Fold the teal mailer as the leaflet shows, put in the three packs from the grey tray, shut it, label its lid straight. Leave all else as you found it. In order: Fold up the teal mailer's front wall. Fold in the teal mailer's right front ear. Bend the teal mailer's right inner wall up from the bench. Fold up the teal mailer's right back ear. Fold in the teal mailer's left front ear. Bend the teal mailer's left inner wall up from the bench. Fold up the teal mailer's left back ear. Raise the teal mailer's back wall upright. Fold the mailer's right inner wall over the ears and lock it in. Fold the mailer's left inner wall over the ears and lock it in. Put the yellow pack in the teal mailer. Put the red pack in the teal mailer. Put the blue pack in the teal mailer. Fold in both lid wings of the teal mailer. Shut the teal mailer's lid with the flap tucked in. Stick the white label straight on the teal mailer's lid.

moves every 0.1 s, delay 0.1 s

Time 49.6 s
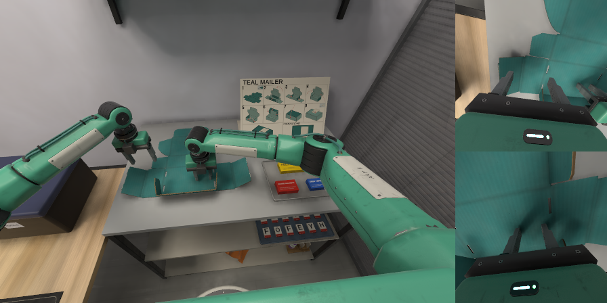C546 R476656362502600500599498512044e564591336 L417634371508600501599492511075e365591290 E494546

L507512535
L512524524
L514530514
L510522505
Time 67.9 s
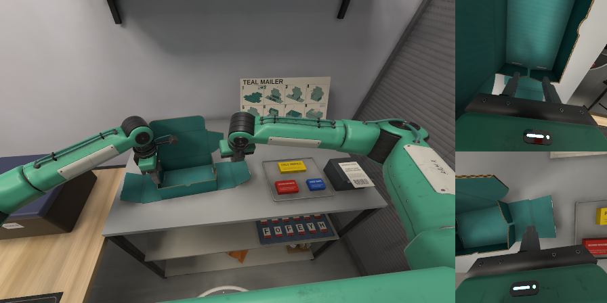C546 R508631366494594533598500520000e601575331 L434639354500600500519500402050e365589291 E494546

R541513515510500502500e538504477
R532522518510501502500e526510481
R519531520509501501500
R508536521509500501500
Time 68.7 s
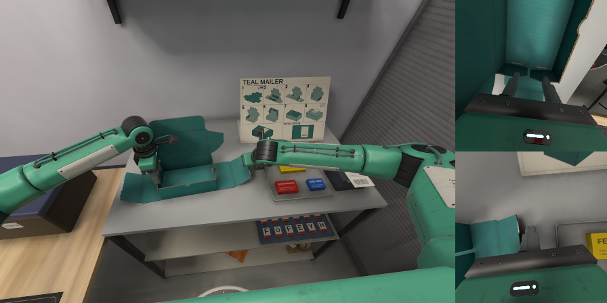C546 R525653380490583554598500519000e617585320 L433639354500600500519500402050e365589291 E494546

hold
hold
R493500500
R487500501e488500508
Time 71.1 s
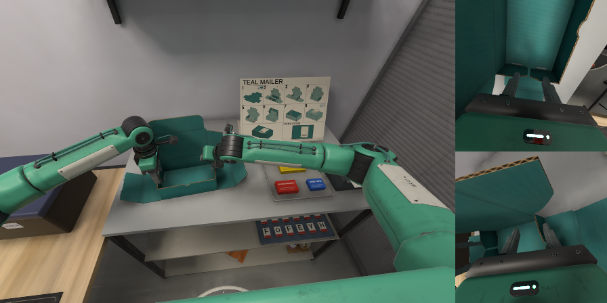C546 R480639373462578549592534518050e594593329 L434639354500600500519500402049e365589291 E494546

R502516500503500484500e479493509
R505518500503500482495
R506517501503500483500
R505516500503500486495
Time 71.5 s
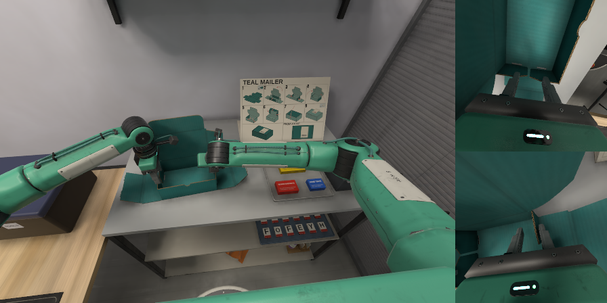C546 R481647373481583553598510519033e585592332 L434639354500600500520500402049e365589291 E494546

R504513500502500492500
R503510500500500497485
R505505501
R506501501500500500486
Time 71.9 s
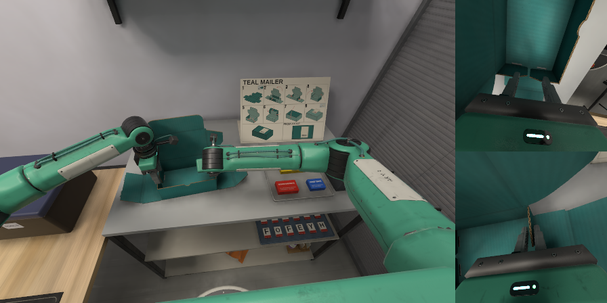C546 R483652373489583555598500519013e580592333 L434639354501600500520500402049e365589291 E494546

R505499501
hold
hold
R501498500
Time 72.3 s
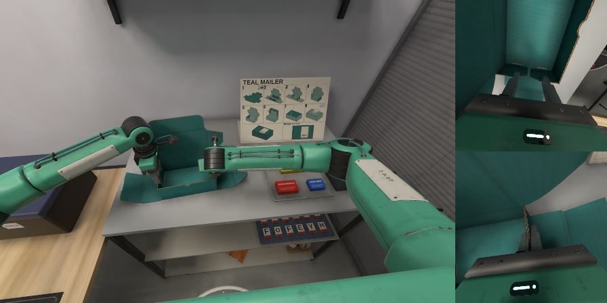C546 R485652374490583555598499520002e582592333 L434639354501600500520500402049e365589291 E494546

hold
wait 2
R500495500500500503520
R500490499
R501477496500500503500e507488503
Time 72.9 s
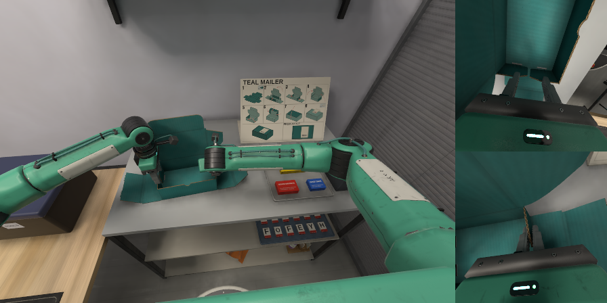C546 R485651374489583555598500520019e582592333 L434639354501600500520500402049e365589291 E494546

R503465493
R506458492
R511460493499500500497
R523472498497499501500e526483497
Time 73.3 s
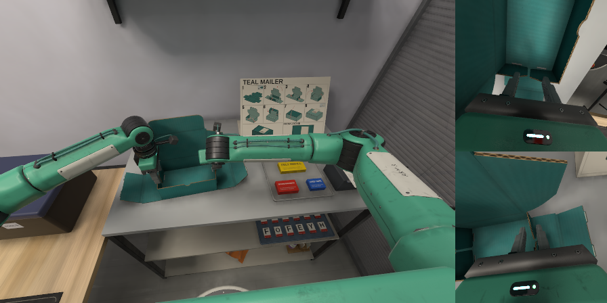C546 R486636371487583555598501520020e585585334 L434639354501600500520500402049e365589291 E494546

R536485503494498503492e540487490
R544495507489498505500e548492484
R546500508485498506495e547495481
R545501509484497507500e543497479
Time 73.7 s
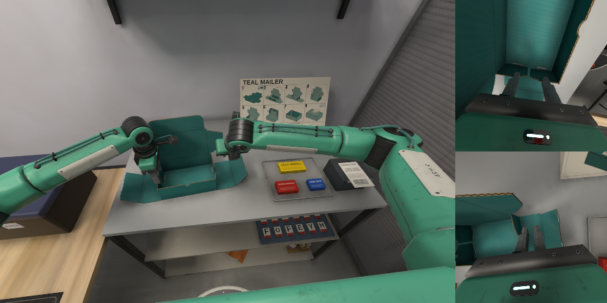C546 R502630373482588544597509522003e600580331 L434639354500600500520500402049e365589291 E494546

R543502508484497507495e538497479
R540508507484497507500e532500480
R535516506484497507500
R521527503484497507500
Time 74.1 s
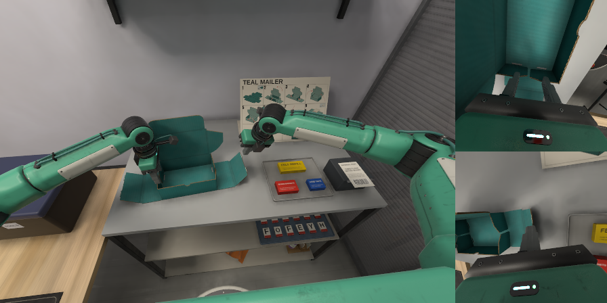C546 R519633376471593521594525522000e616578322 L434639354500600500520500402049e365589291 E494546

R505534500484497507500
R492536497484497506500
R485532496486497505500
R480527495492498503500
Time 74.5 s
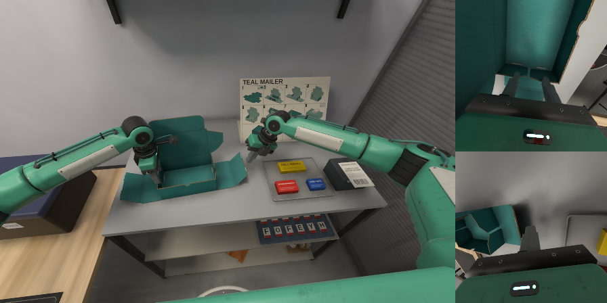C546 R521647375461592497590539519000e616586320 L434639354500600500520500402049e365589291 E494546

R477523495e481512507
R474514494500500500500e482507508
R473503494e483504508
R480495495500500501500e488502506
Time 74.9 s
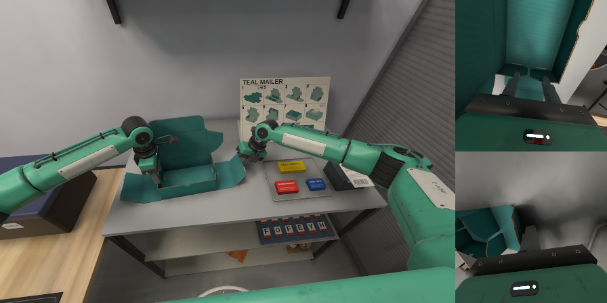C546 R511655373459591492589541518000e609591323 L434639354500600500520500402049e365589291 E494546

R488490497500500502500e496500502
R491485500504503505500e504498499
R488480501509505507510
R484478501512507509507
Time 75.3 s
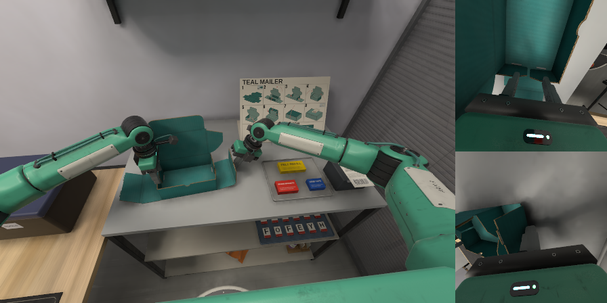C546 R506651373455589496588545517000e607591324 L433638354500600499520499402050e365589291 E494546

R480480501512507511510
R482487501509506511500
R485492501507505510506
R487496501506505508500
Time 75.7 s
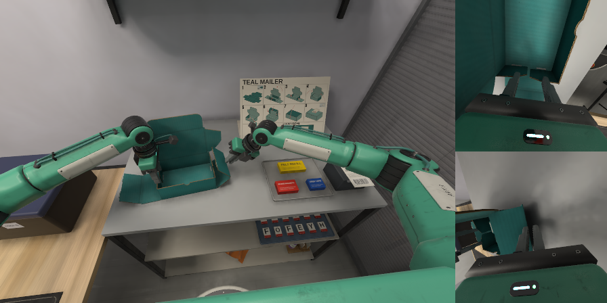C546 R500643374444581514582554517015e611592321 L433638354500600500520500402049e365589292 E494546

R487498501506505508513
R485500502508507509500
R484503503509509510500
R488504501506506506500
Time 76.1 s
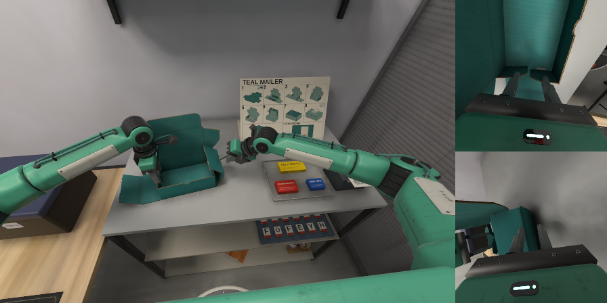C546 R495641375435571528576563516028e613595318 L433638355500600500520500402049e365589292 E494546

hold
R496507500
hold
hold
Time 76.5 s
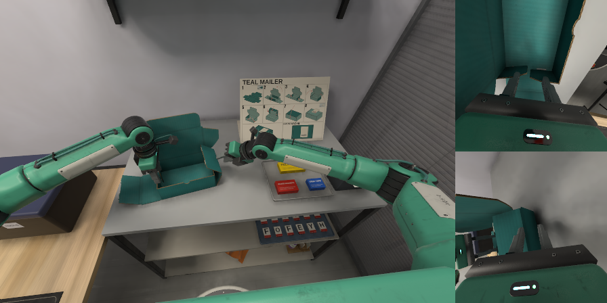C546 R492641375433567532573566516029e613599317 L433639355500600500520500402049e365589292 E494546

R493500499501498499500 L500509499
R487494498503495499503 L500511499
R480490498504497497500
R479489500505501495512 L499511498
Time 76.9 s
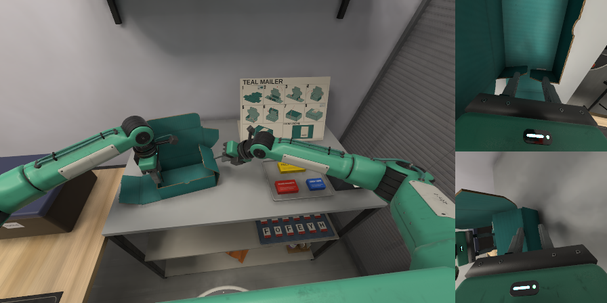C546 R489639375432566531573566520032e612599318 L433639355500600500520500402049e365589292 E494546

R478493502507502490500
R478496504508502486507e468493520
R482500504507502487500
R487503503505501489506
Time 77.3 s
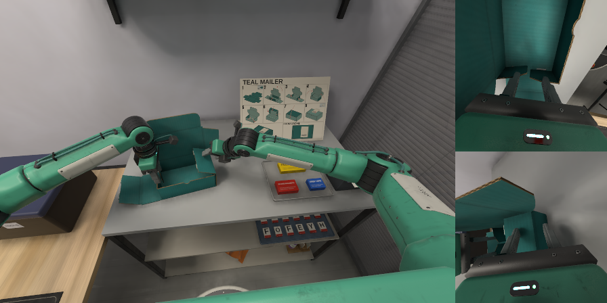C546 R480636376443572540582551524051e602598324 L433639354500600500520500402049e365589292 E494546

R491506502504501490500
R492507502504501489494
R495511501504501487500
R498515500504500485485
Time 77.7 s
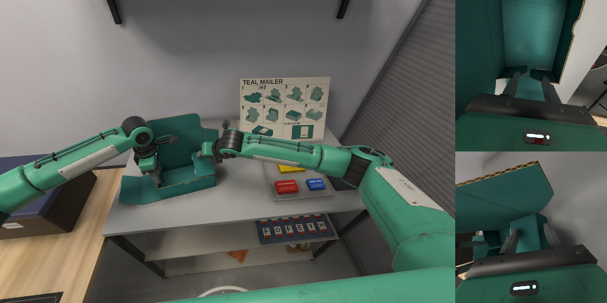C546 R477639377455577545589536526051e593596328 L433639354500600500520500402049e365589292 E494546

R502518500505500484500
R503521500505500483494e479494508
R504521502504500483500
R504519501503500486495
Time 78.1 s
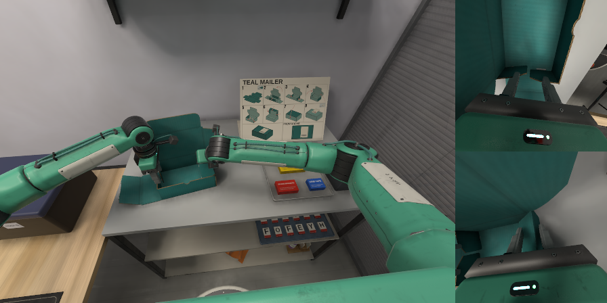C546 R478646377475582552595512528034e584594332 L434639354500600500520500402049e365589292 E494546

R504515501502500492500
R505512501501500497484
R507508502
R506505502499500500490
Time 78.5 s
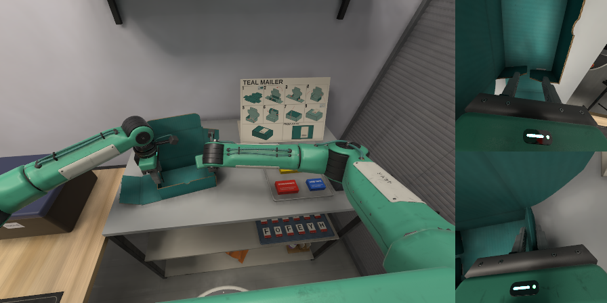C546 R480651378483582554596501528018e580594333 L434639355501600500520499402049e365589292 E494546

R505503501499500500491
R505502501499500500493
R504501501500500499494
R504500501500501499494
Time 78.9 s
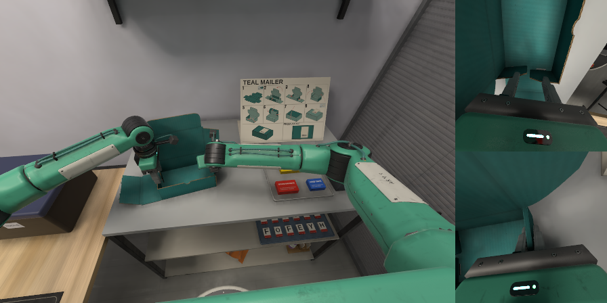C546 R481651378482582554596502529010e581595332 L434639354501600499520499402049e366589292 E494546

R503500501499501500495 L499511499
R503500501499500501495
R503500501499500501495
hold
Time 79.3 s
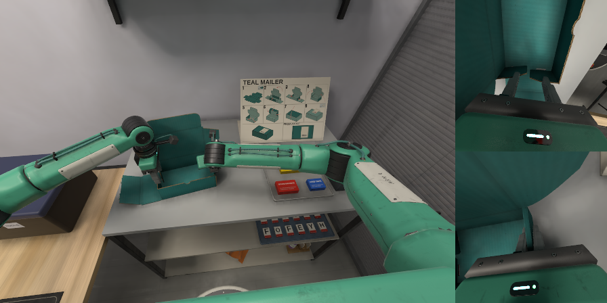C546 R481651378483583554596501528009e581594332 L434639354501600499520499402049e366589292 E494546

R503500501499500501500
hold
hold
hold
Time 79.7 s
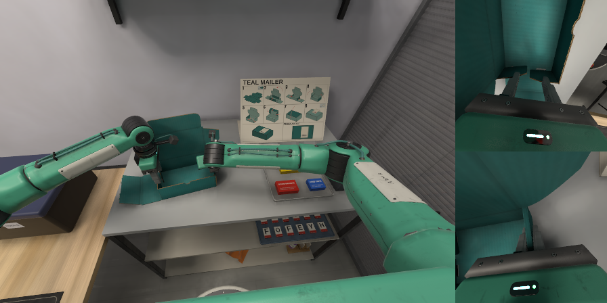C546 R481651378484583554596500528009e581594333 L434639354501600499520499402049e366589292 E494546

hold
hold
R501505500499500502507
R500510500
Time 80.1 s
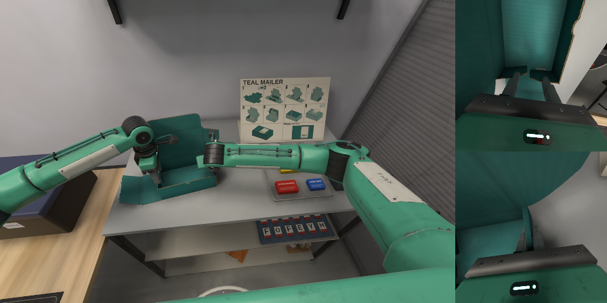C546 R481651378485583554596500528009e581594333 L434639354501600499520499402049e366589292 E494546

R500515500
R500518500 L500510499
R501521500 L500503499
R501524500 L500496499
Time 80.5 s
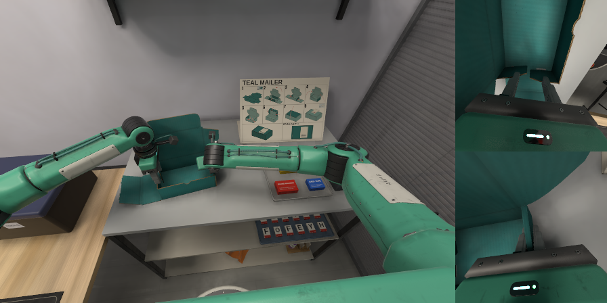C546 R480653379484583554596500528010e580596333 L433639355500600500520500402049e365589293 E494546

R500523501e501510496 L500487500
R500520501e500508497 L499481501501499500500e497490502
R500512502 L492482501500494499500
R500505502 L483486499499488498493
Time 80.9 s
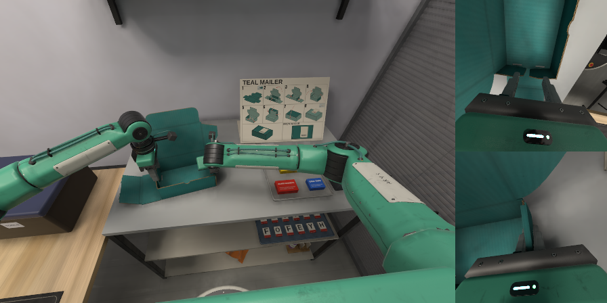C546 R481654378485584552596500528010e580595333 L433633355500600500521500402050e365587293 E494546

R499504502 L478489497498484498500
R499503502 L477492495498482498484
R500504501 L476495495498481498500
L476498495499481497490
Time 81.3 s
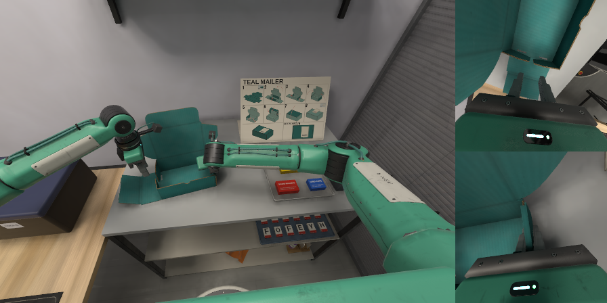C546 R481653377484584551596500528009e580595332 L424629353504600498544497410034e360584287 E494546

L476499495499481497500
L476500494498481497491
L476501494498481498500
L475501495498481498493
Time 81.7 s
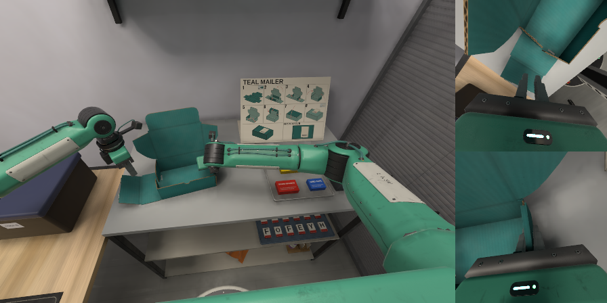C546 R481653377484584551596501528009e580595332 L413629350509600498567492426015e354584278 E494546

L476502494498482497500
L476502495498481497494
L476503495499481498500
L477505496499481498500
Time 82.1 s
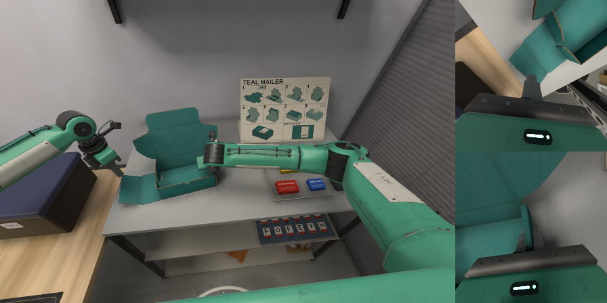C546 R481653377484584551596500528009e581595332 L403630348513599498584488448000e349582270 E494546

L479508497498481498500e493496486
L482512499498482497500
L486516501498482497500
L491520502498481498500
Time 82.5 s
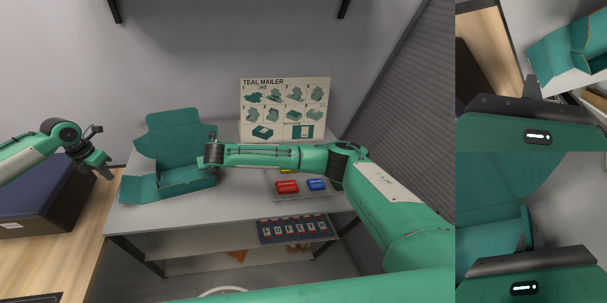C546 R481653377484584551596501528009e581595332 L394634348518598500595483473000e346581263 E494546

L495521504499481498500
L498521505499481498500
L499521505499481497500
L500520505499481497500
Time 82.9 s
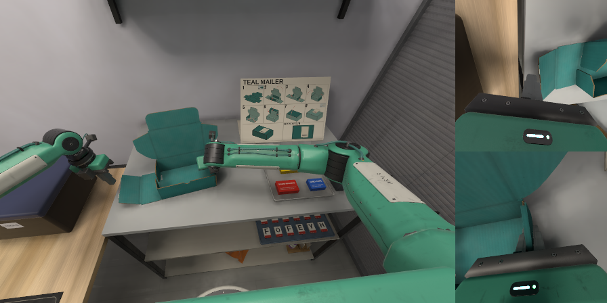C546 R481653377484584551596501528009e581595332 L391643349521598503598479501000e346584261 E494546

L500519505498481498500
L500517505498483498500
L501511502499489498500
L500503500
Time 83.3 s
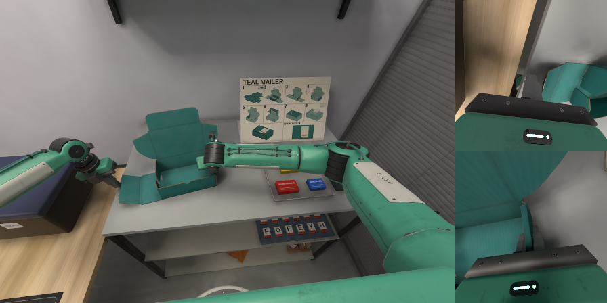C546 R481653377484584551596501528009e581595332 L391652352523597506593476527000e347587261 E494546

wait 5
L501499499
hold
L501499499
hold
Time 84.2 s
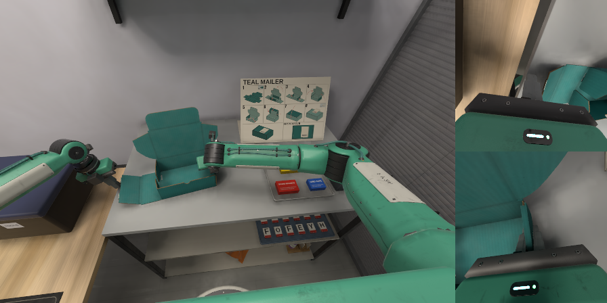C546 R481653378484584552596501528009e581595332 L391652351524597507593476528000e347588261 E494546

hold
R500499500503500502490
R500495500
R500494500
R501495499
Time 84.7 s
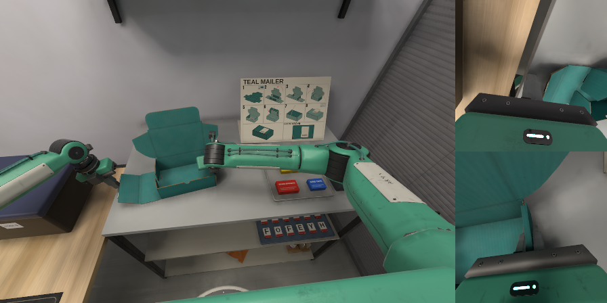C546 R481652377484583553596501528009e581595332 L391652351524597507593476528000e347587260 E494546

hold
R501498499500500501507
R501503500
R501508500
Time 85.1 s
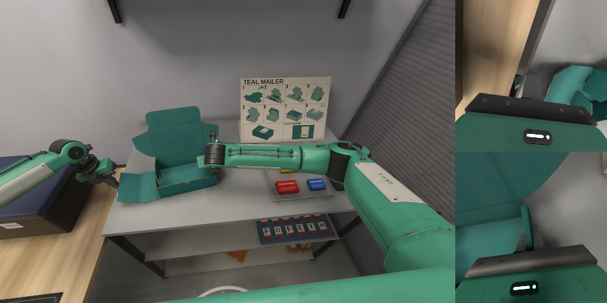C546 R481652377483583554596501528009e582595332 L391651351524597507593476528000e347587260 E494546

R501512499
R501516499
R501520499e498509497
R502523498
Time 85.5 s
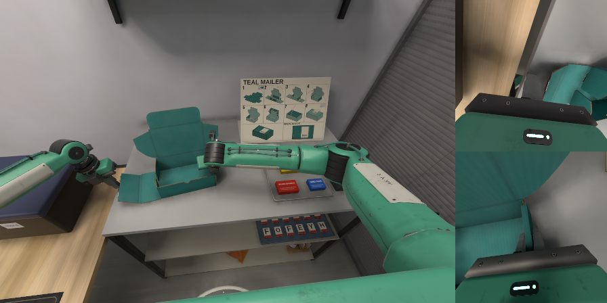C546 R481653378484584551596501528009e581595332 L391652351524597507593475528000e347588261 E494546

R502524498
hold
hold
hold
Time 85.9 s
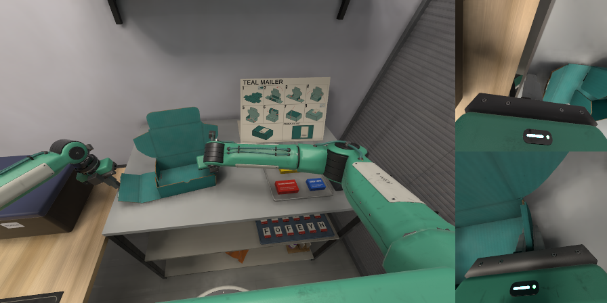C546 R481654378484585550596501528009e580595333 L391652352524597507593476528000e347588262 E494546

R501523500505501501510
R501525500
R502525501505500502500
R503526501
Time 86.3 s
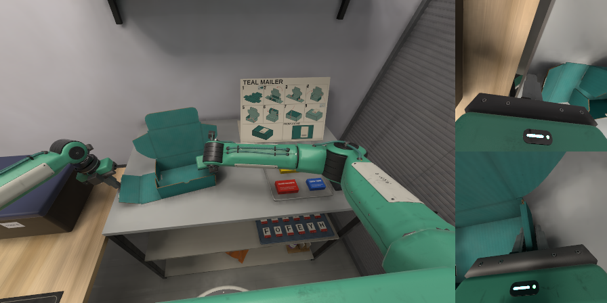C546 R480654378484586549596502528019e579595333 L391651352524597507593476528000e347588262 E494546

hold
R503525502507501501490
R503525502
hold
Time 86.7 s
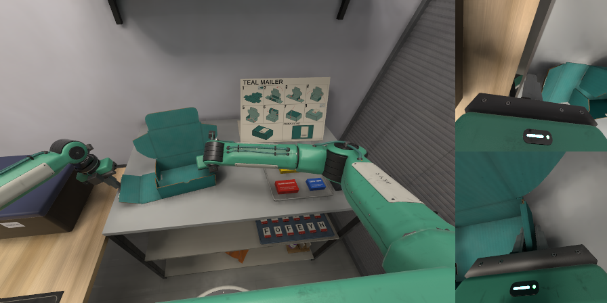C546 R480654378484586548596502528011e580595333 L391651352524597507593476528000e347588262 E494546

hold
hold
R502513501
R502502501507500502495
